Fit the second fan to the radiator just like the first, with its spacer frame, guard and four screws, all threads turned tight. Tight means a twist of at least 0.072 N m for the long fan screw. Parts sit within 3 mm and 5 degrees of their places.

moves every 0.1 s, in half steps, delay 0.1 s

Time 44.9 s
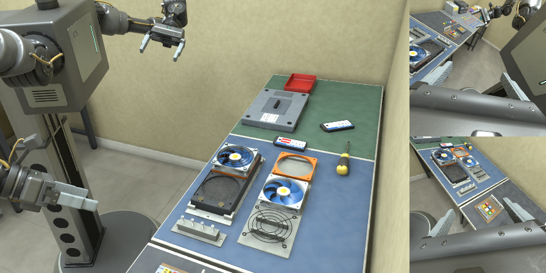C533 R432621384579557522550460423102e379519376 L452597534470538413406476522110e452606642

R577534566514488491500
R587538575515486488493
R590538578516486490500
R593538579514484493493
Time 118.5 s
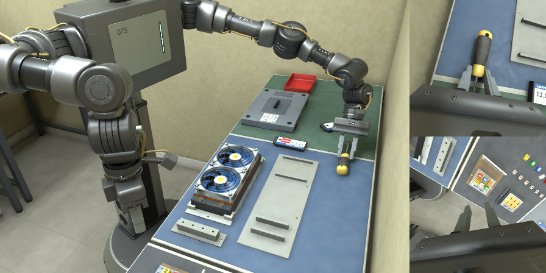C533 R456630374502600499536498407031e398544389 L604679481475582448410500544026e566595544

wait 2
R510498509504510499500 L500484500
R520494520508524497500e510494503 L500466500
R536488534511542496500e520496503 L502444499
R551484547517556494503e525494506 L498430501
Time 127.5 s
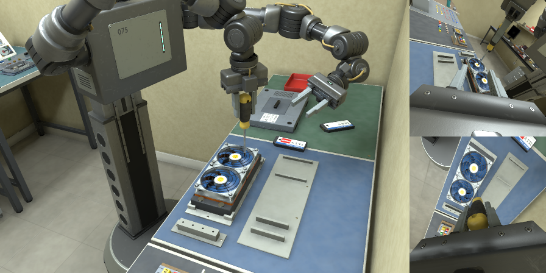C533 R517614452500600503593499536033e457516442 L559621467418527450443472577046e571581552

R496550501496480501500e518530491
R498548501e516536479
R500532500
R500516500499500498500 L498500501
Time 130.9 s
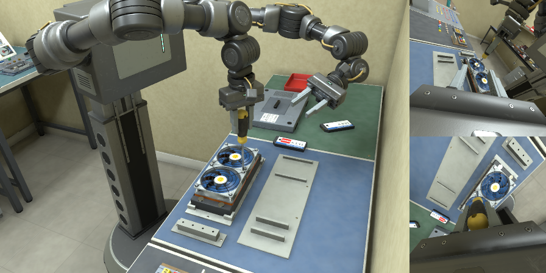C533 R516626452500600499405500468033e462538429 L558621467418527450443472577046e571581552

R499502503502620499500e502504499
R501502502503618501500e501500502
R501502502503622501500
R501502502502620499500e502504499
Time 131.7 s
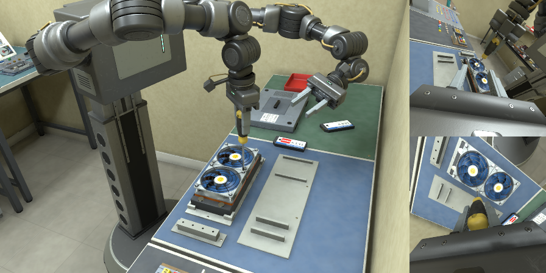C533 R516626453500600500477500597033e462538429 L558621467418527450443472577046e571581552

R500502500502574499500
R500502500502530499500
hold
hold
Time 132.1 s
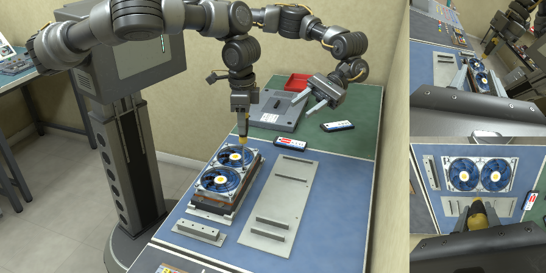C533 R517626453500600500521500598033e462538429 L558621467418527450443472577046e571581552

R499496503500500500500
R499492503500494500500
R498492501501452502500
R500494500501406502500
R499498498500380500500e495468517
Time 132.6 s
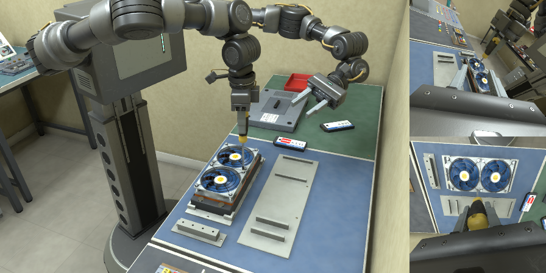C533 R516626453500600500510500600033e462537430 L558622467418527450443472577046e571581552

R498498501500376500500
R497498499500376500500
R497498499500374500500
R499500498500374500500e497470522
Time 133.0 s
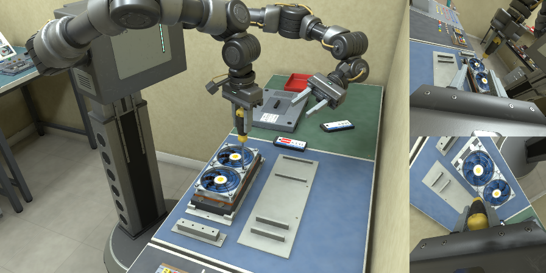C533 R516625453500600500433500574033e461531433 L558621467418527450443472577046e571581552

R499498498500374500500
R500498500500374500500e498480518
R500500500500376500500e498492507
R499500498500374500500e499498503
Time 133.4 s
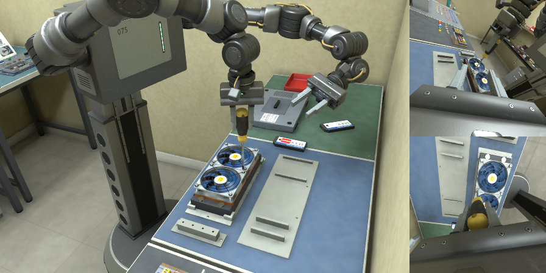C533 R516625453500600500400500495033e461526437 L558622467418527450443472577046e571581552

R499498498500374500500e499500498
R499498498500374500500e499502498
R500500500500376500500e501500502
R500500500500376500500e503502501
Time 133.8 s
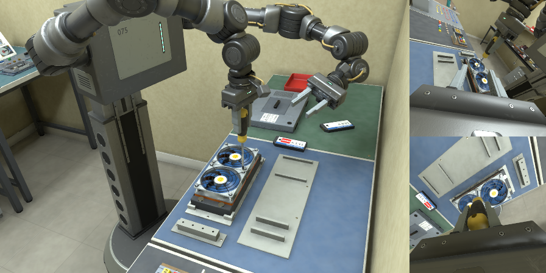C533 R516625452500600500439500420033e461526437 L558621467418527450443472577046e571581552

R502498499500374500500
R502498499500374500500e501498504
R500500500500374500500e502502499
R501500502500374500500e501504496
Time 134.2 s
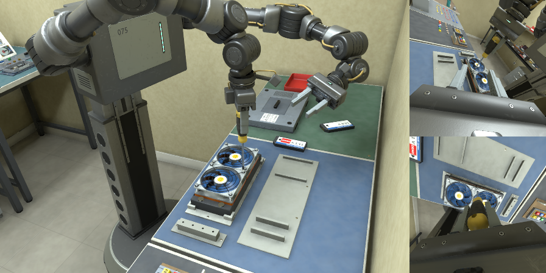C533 R517625452500600500521500402033e461525438 L558621467418527450443472577046e571581552

R500500500500376500500e501500502
R501500502500374500500e501500502
R499500503500382500500e501500502
R499504503500422500500e503508497
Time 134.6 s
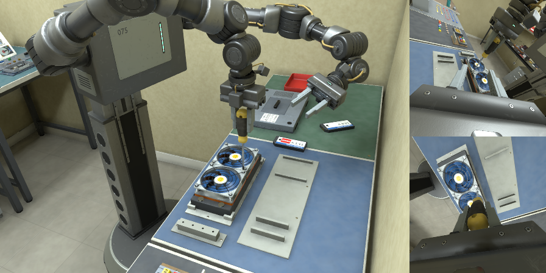C533 R517626452500600500588500453033e461526438 L558622467418527450443472577046e571581552

R498508501500474500500
R499506498500542500500
R500504500503592501500
R499502498502620499500
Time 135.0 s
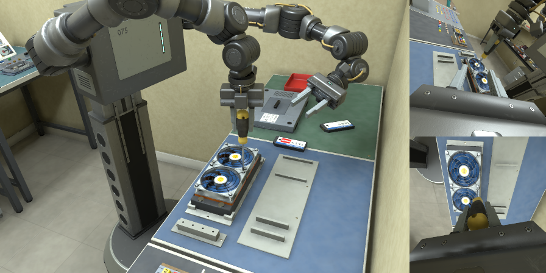C533 R517626453500600499597499475033e461528437 L558621467418527450443472577046e571581552

R497502499502626499500
R497502499502628499500
R498502501502628499500
R498502501502626499500e503524484
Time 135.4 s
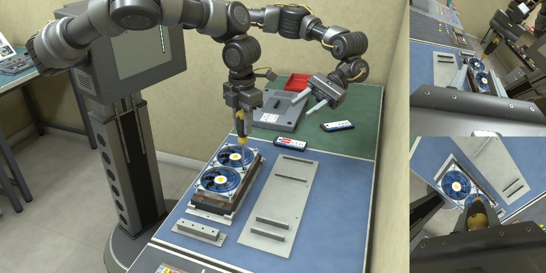C533 R517626452500600499546499411033e462533432 L558621467418527450443472577046e571581552

R498502501502626499500
R498502501502626499500e502518489
R498502501502628499500e502512493
R498502501502626499500e500500500
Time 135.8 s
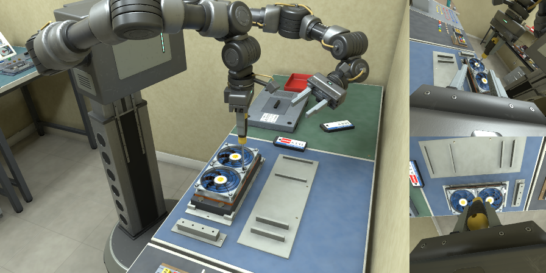C533 R516627452500600499462500408033e462538429 L558621467418527450443472577046e571581552

R499502503502626499500
R499502503500624500500e502506499
R499502503503626501500e502504499
R499502503502626499500e501496502
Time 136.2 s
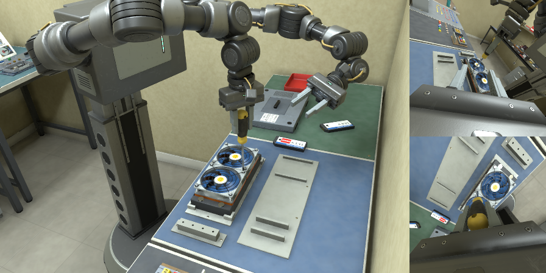C533 R516627452500600499405500470033e462539429 L558621467418527450443472577046e571581552

R499502503502626499500e500500500
R501502502502624499500e503502503
R501502502503626501500e501502502
R501502502502626499500e502504499
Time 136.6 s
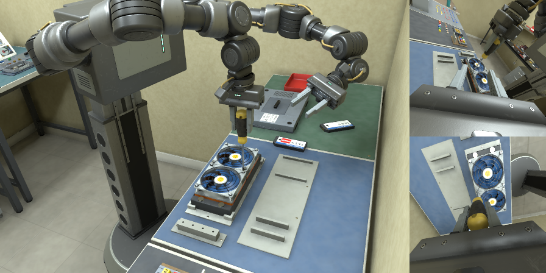C533 R516627453500600500415501553033e462538429 L558622467418527450443472577046e571581552

R501502502500626500500e500500500
R501502502502626499500e501506497
R500502500502618499500e501508496
R500502500502578499500
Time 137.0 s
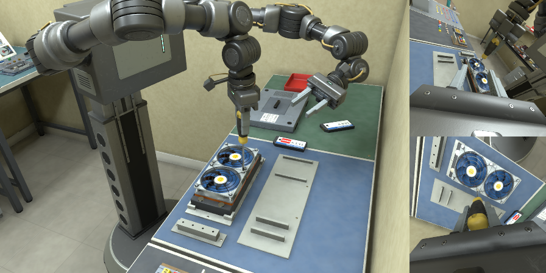C533 R516627453500600499486501599033e462538430 L558621467418527450443472577046e571581552

R500502500502534499500
hold
hold
R501496502
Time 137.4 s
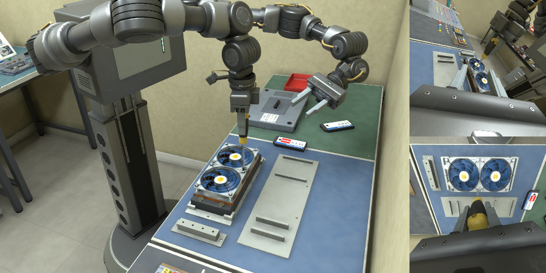C533 R516627453500600500521500598033e462539429 L558621467418527450443472577046e571581552

R501492502501492502500
R499492503501452502500
R498496501500408500500e495474510
R497498499500380500500
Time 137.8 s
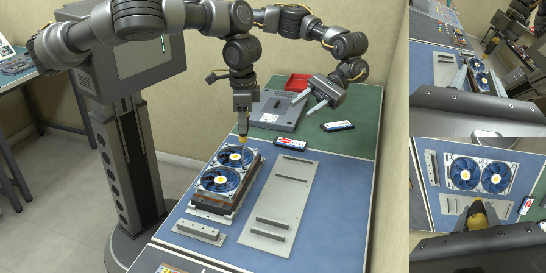C533 R517626453499600500501500600033e462538430 L559622467418527450443472577046e571581552

R497498499500374500500
R500498500500374500500e495470517
R500498500500376500500
R499498498500376500500
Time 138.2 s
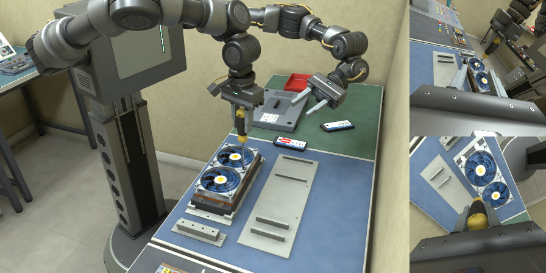C533 R516626453500600500425500566033e461533432 L558621467418527450443472577046e571581552

R497500499500374500500e496470523
R499498498500372500500
R497498499500374500500e497482514
R500498500500374500500e499494503
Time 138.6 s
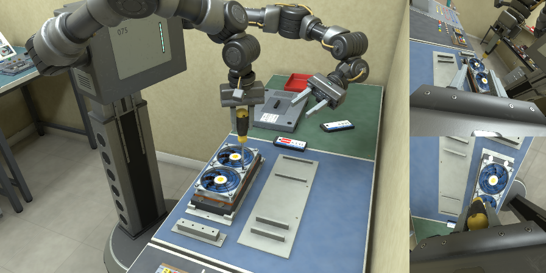C533 R516626452500600500401500484033e461527437 L558622467418527450443472577046e571581552

R500500500500374500500e501498502
R501500497500374500500e501500502
R499500498500374500500e499502498
R500498500500374500500e500500500
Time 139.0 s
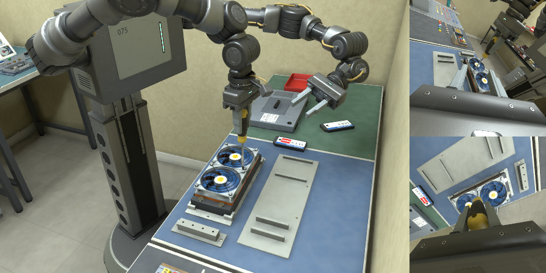C533 R516626452500600500447500415033e461526438 L558622467418527450443472577046e571581552

R500498500500372500500e501500502
R500498500500374500500e502502499
R500500500500374500500e502502499
R501500502500374500500e501498502
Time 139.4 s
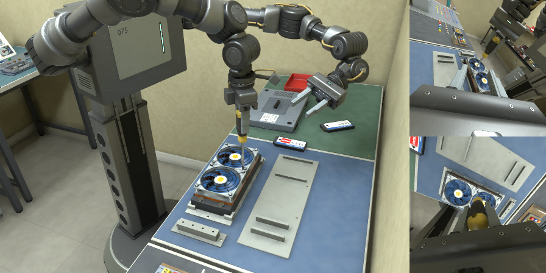C533 R516625452500600500532500405033e461526438 L558621467418527450443472577046e571581552

R501500502500374500500e501500502
R501498502500374500500e503502501
R500500500501382502500e503502501
R500504500500422500500
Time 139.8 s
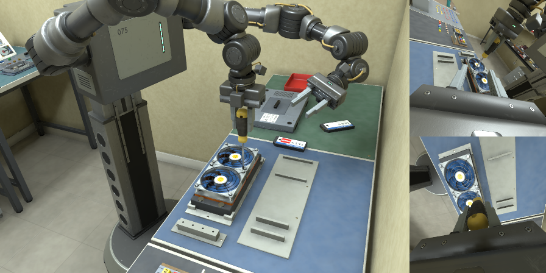C533 R517626453500600500593500463033e461526438 L558621467418527450443472577046e571581552

R500508500500474500500
R500508500500542500500
R498504501500592500500
R497502499502618499500
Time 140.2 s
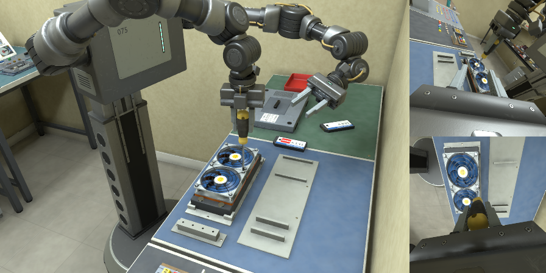C533 R517627452500600499594500467033e461527438 L558621467418527450443472577046e571581552

R497502499502628499500
R497502499502628499500
R498502501502628499500
R498502501502628499500e503526484
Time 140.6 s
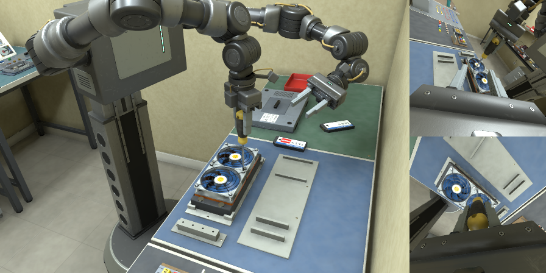C533 R517627452500600499536499407033e462533433 L558622467418527450443472577046e571581552

R498502501502626499500
R498502501502628499500
R498502501502626499500e500516489
R498502501502626499500e501506496
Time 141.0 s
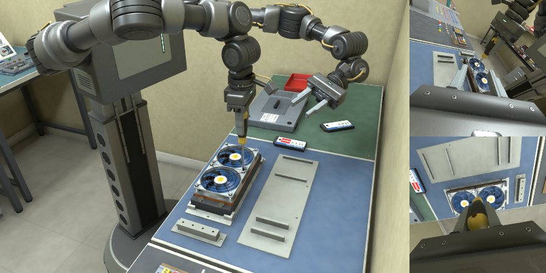C533 R516627452500600499452499412033e462538430 L558621467418527450443472577046e571581552

R499502503502626499500e500498500
R499502503500626500500e500502500
R499502503502626499500e501500502
R499502503502626499500e500502500
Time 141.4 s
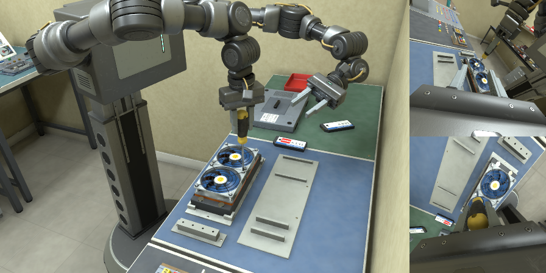C533 R516627452500600499402500480033e462538429 L558622467418527450443472577046e571581552

R499502503502626499500e502504499
R501502502502626499500e504508499
R501502502502626499500e501506497
R501502502502626499500e500500500
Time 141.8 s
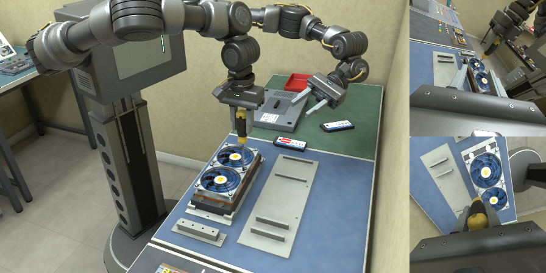C533 R516627453500600499422501563033e462538429 L558621467418527450443472577046e571581552

R501502502502624499500e502504499
R501502502502626499500e501498502
R500502500502618499500
R500502500502578499500
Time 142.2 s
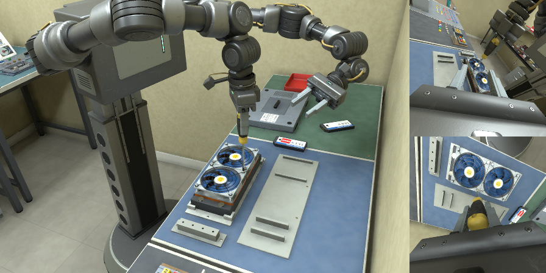C533 R516627453500600499497501600033e462538430 L558621467418527450443472577046e571581552

hold
hold
hold
R501496502500500500500
R501492502501494502500
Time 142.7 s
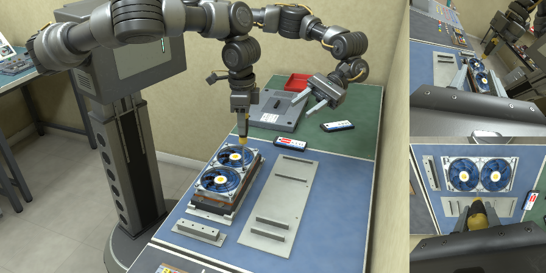C533 R516627453500600500521500598033e462540429 L558621467418527450443472577046e571581552

R498492501501452502500
R498496501500406500500e495474510
R498498501500380500500
R497498499500376500500
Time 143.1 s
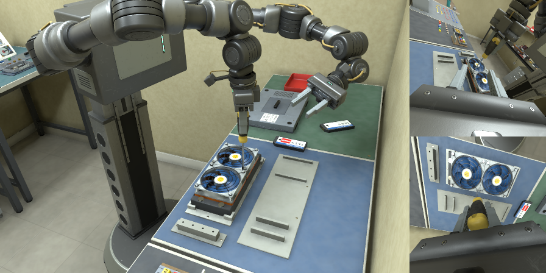C533 R516626453500600500490500600033e462537430 L558622467418527450443472577046e571581552

R499498498500376500500e495470517
R499498498500374500500
R497498499500374500500
R498500501500374500500e497470522
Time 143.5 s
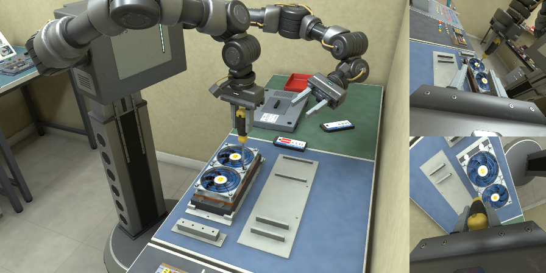C533 R516626453500600500418500557033e461531433 L558622467418527450443472577046e571581552

R499498498500376500500
R499498498500374500500e500482517
R499498498500374500500e498494505
R500500500500374500500e499496504
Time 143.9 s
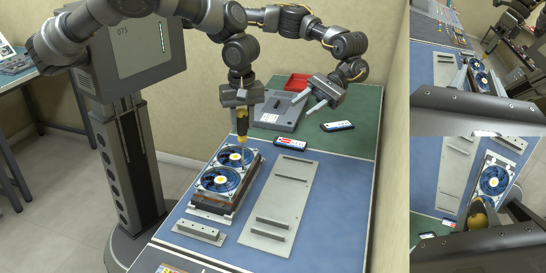C533 R516626453500600500403500474033e461526437 L558621467418527450443472577046e571581552

R502500499500374500500e501500502
R502500499500376500500e501504497
R500500500500374500500e502502499
R500498500500372500500e500500500
